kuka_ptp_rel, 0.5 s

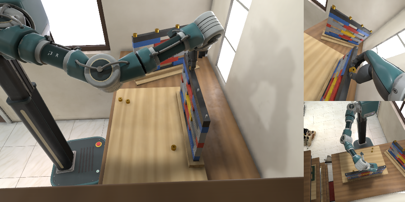R joints 73 30 -44 53 87 -90 -60, 675 -182 307, 1 -1 -100, 24 97 0, 14, tips 15 31 124, 23 60 125, 6 60 125, -10 43 56, -22 42 51. Torso joints 769. Base. Camera 417 -797 743, 11 71 -70, 99 -17 -2

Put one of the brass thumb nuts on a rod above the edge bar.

PTP_REL {A1 -0.41, A2 0.08, A3 0.03, A4 0.25, A5 -0.05, A6 0.26, A7 -0.05}
GRIP(0.0)
